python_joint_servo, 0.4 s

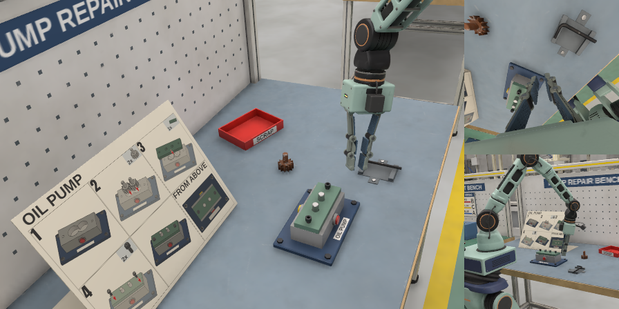R joints 45 32 13 111 8 46 10, 405 -185 95, 0 27 -96, -77 -62 -17, 18. Torso joints 359. Base. Camera 194 620 702, 47 -68 -57, -86 -50 -11
arm.servo_j([0.791, 0.562, 0.227, 1.941, 0.142, 0.809, 0.183])
arm.gripper.move(0.018)
torso.move(0.359)
base.move(0.000, 0.000, 0.000)

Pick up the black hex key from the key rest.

arm.servo_j([0.786, 0.620, 0.103, 1.854, 0.242, 0.905, 0.612])
